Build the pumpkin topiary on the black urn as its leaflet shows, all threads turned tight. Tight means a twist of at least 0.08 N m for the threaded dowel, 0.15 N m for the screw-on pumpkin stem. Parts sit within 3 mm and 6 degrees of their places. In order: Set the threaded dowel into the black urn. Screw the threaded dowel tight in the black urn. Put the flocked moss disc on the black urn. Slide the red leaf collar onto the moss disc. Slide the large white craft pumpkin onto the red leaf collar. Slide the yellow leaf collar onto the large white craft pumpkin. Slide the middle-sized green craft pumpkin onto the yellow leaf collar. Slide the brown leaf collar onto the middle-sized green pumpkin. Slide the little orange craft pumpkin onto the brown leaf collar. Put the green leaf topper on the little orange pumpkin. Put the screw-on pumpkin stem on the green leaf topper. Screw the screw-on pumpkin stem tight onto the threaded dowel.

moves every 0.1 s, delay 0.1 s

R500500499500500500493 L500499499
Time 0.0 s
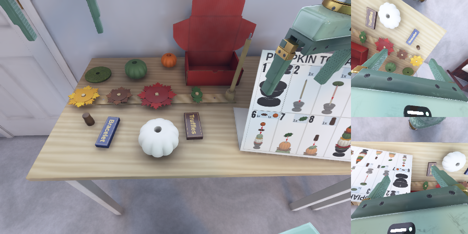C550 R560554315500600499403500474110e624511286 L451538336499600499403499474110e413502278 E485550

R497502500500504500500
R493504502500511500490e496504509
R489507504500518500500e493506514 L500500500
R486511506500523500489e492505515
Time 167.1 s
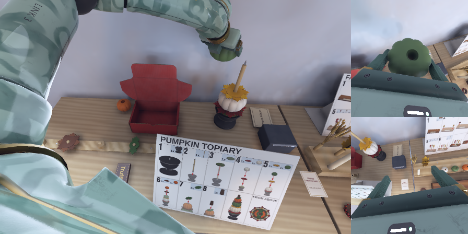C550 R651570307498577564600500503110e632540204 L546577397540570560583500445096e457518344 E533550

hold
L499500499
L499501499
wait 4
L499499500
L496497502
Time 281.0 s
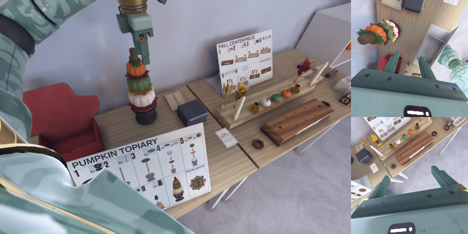C550 R651570307498577564600500503110e632540204 L478570370500600500544501410052e417539339 E533550

done
